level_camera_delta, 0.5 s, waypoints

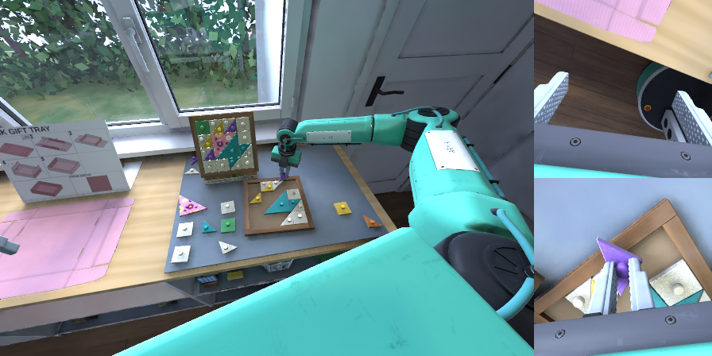R 77 569 527, 1 100 1, 93 0 -37, 13. L -586 372 111, 0 100 0, 93 0 36, 110. Base. Head -21 49. Camera 1401, 0 75 66, 100 0 0

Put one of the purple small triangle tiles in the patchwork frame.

R490507460500549500495 L500500500 B500500500
